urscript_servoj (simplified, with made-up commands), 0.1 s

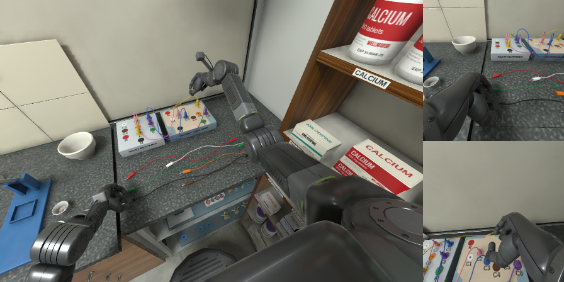R joints 59 11 -7 53 38 -63 28, 723 -183 173, 18 66 -73, 97 -26 0, 10, tips 17 29 107, 18 64 108, 7 43 74, -10 40 66, -22 39 59. L joints -5 28 -16 134 14 -70 66, 380 145 40, 20 -54 -82, -93 -36 0, 10, tips 18 -29 106, 18 -65 108, 7 -43 74, -10 -40 66, -21 -39 60. Torso joints 381. Base. Camera 65 -30 572, 62 -25 -74, -37 -93 0
right: servoj([1.0311, 0.1981, -0.1294, 0.9310, 0.6707, -1.1062, 0.4868])
right: rq_move(229)
right: set_thumb([0.017, 0.029, 0.107])
right: set_index([0.018, 0.064, 0.108])
right: set_middle([0.007, 0.043, 0.074])
right: set_ring([-0.010, 0.040, 0.066])
right: set_little([-0.022, 0.039, 0.059])
left: servoj([-0.0950, 0.4801, -0.2715, 2.3398, 0.2497, -1.2195, 1.1458])
left: rq_move(228)
left: set_thumb([0.018, -0.029, 0.106])
left: set_index([0.018, -0.065, 0.108])
left: set_middle([0.007, -0.043, 0.074])
left: set_ring([-0.010, -0.040, 0.066])
left: set_little([-0.021, -0.039, 0.060])
set_torso([0.381])
set_base([0.000, 0.000, 0.0000])

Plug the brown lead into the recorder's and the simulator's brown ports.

right: set_thumb([0.017, 0.030, 0.107])
right: set_middle([0.007, 0.044, 0.073])
right: set_ring([-0.010, 0.040, 0.065])
right: set_little([-0.021, 0.040, 0.059])
left: servoj([-0.0938, 0.5605, -0.2657, 2.2727, 0.3958, -1.1024, 1.0542])
left: rq_move(226)
left: set_index([0.017, -0.065, 0.108])
left: set_little([-0.021, -0.040, 0.059])
set_base([0.000, 0.000, -0.0002])
